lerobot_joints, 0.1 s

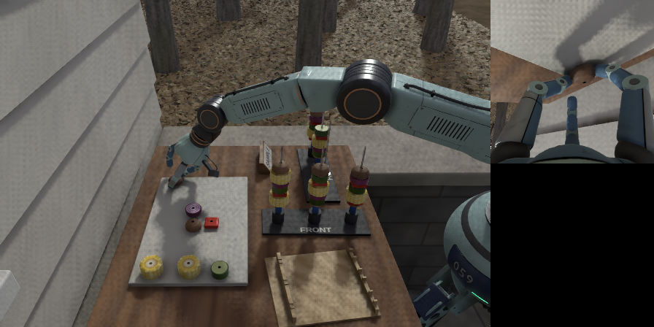R joints 42 62 44 9 34 -40, 577 -555 31, 38 -36 -85, 91 -1 42, 44, tips 0 -8 147, 39 23 147, -33 19 147. Torso joints 211. Base. Camera 724 314 656, -31 -76 -57, -92 38 -1
{"j1.pos": 42.2, "j2.pos": 61.9, "j3.pos": 44.4, "j4.pos": 8.7, "j5.pos": 34.5, "j6.pos": -40.2, "grip.pos": 31, "thumb_x.pos": 0.0, "thumb_y.pos": -8.1, "thumb_z.pos": 146.8, "index_x.pos": 38.7, "index_y.pos": 22.9, "index_z.pos": 146.7, "middle_x.pos": -32.6, "middle_y.pos": 18.6, "middle_z.pos": 146.8, "t1.pos": 210.6, "forward.pos": 0.0, "left.pos": 0.0, "turn_left.pos": 0.0}

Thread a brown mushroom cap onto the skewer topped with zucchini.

{"j1.pos": 42.2, "j2.pos": 61.7, "j3.pos": 44.5, "j4.pos": 8.7, "j5.pos": 34.6, "j6.pos": -40.2, "grip.pos": 21, "thumb_x.pos": 0.0, "thumb_y.pos": -5.9, "thumb_z.pos": 146.0, "index_x.pos": 33.9, "index_y.pos": 19.3, "index_z.pos": 146.0, "middle_x.pos": -32.9, "middle_y.pos": 18.6, "middle_z.pos": 146.9, "t1.pos": 210.6, "forward.pos": -0.1, "left.pos": -0.1, "turn_left.pos": 0.0}
